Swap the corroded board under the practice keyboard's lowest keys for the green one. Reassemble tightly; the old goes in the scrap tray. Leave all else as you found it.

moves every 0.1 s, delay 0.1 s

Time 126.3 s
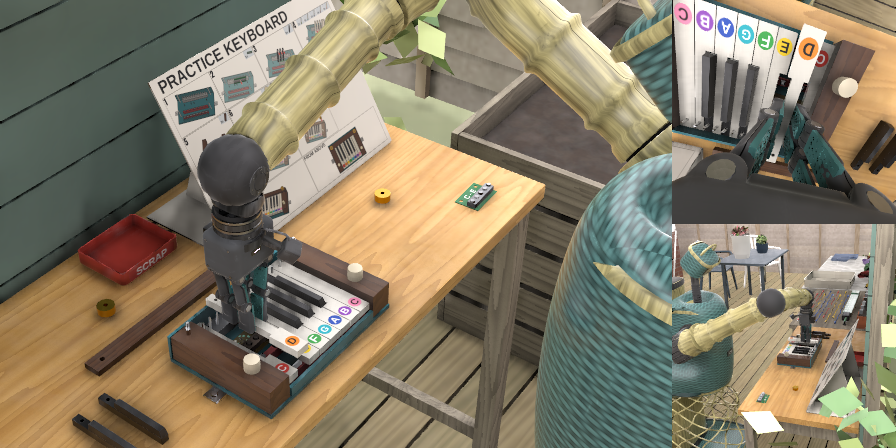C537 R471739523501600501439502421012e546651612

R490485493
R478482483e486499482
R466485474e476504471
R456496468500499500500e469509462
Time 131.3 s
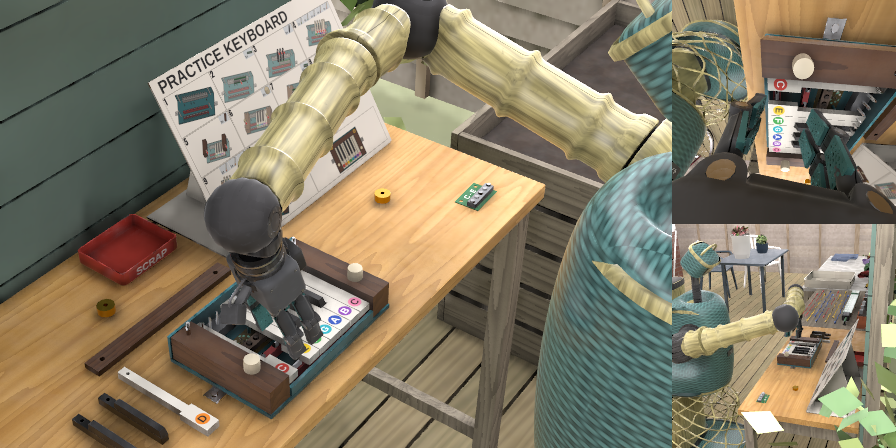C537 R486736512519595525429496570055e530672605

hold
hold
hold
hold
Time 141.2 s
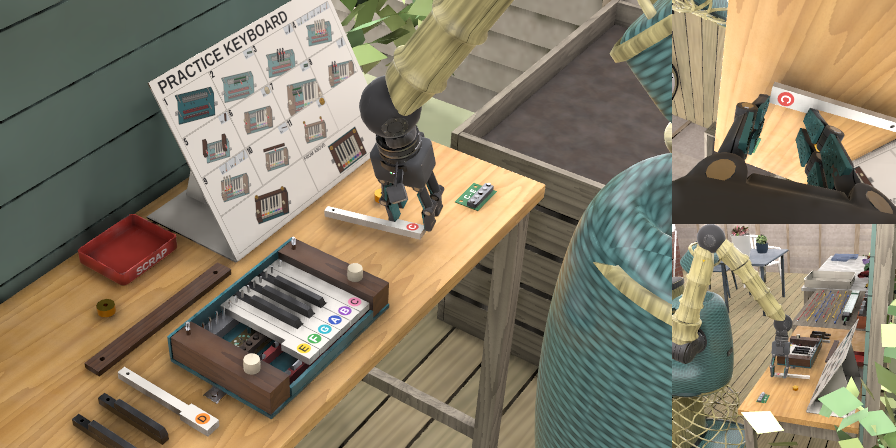C537 R533746590521595525413506549047e589593556

R500513499502509503500
R501507500501504501500
hold
hold
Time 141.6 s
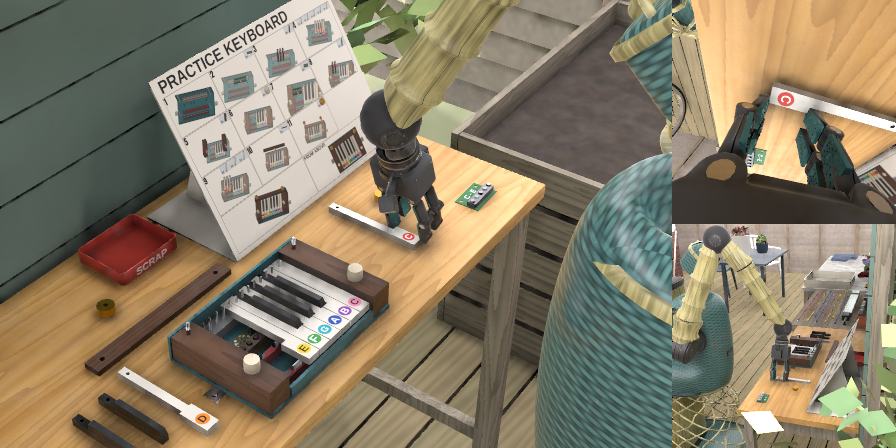C537 R533750590520595525420501561047e583595551

hold
R500501499500500500510
R500501500500500500509
R500501500
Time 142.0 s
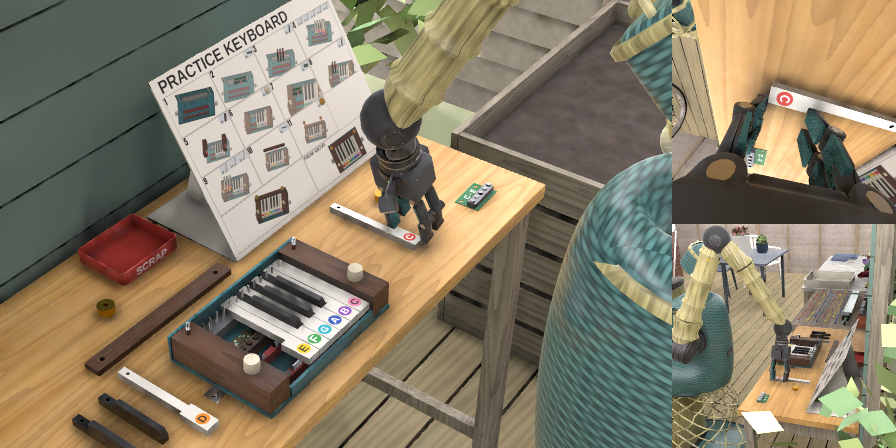C537 R533750590520595525421501561057e583595551

hold
hold
hold
R500493500
R499484498
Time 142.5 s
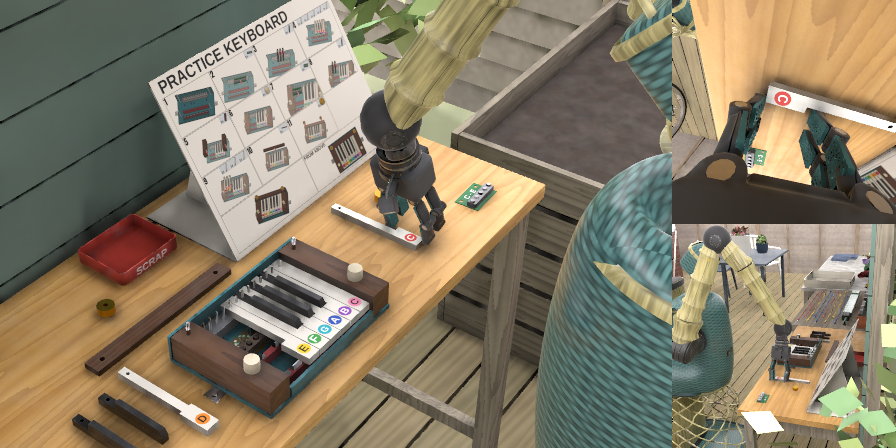C537 R533751590520595525420501561056e583595551

R495476492499500501500e523491501
R490472483497500502500e527490503
R482473470496500503500e522492498
R474476458496500503500e513495494
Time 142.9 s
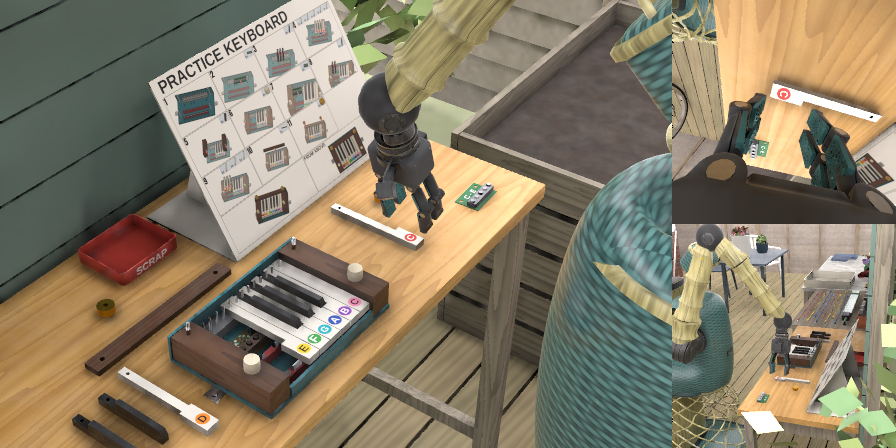C537 R530740585518596523420501561056e594590550

R470482450496500503500e504498492
R469487449495500503500e499500492
R469491448494500503500e495502507
R468493447494500504500e491504513
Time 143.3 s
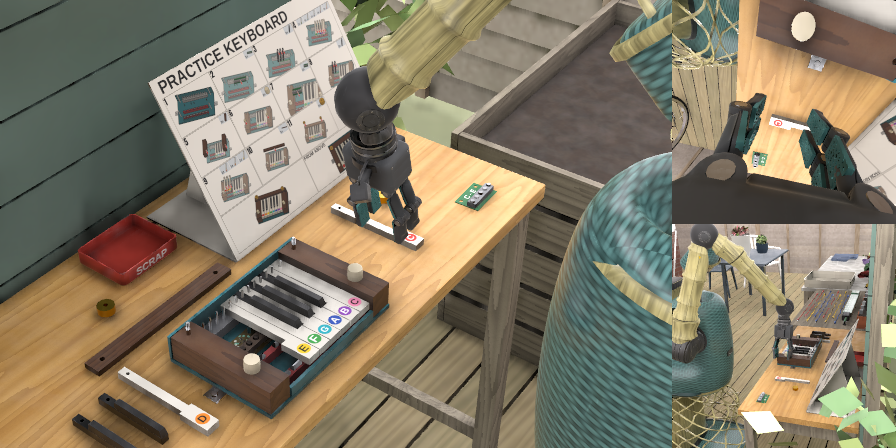C537 R519733566514597518420500560056e595590546

R468495448495500504500e487505504
R468497447495500504500e483506494
R467500446494500504500e479507491
R467502447494500504500e475510504
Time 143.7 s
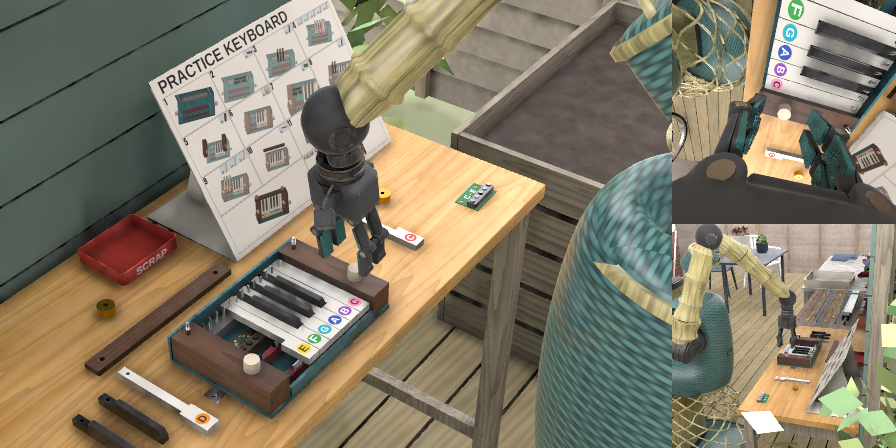C537 R504730540508599511420500560056e587593545

R468505449495500504500e473512506
R469508450495500504500e473513496
R474512455495500503500
R479514464496500503500
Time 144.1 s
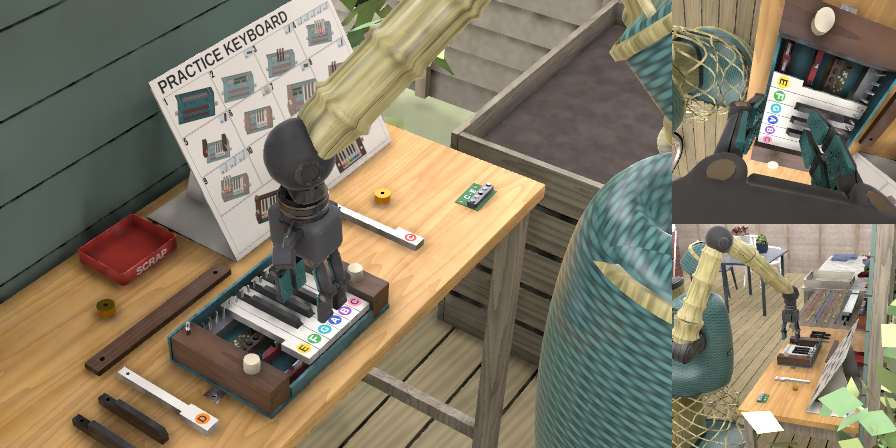C537 R492732521504600505420500560056e578596544

R486516478496500503500
R492515488
R497510495
hold
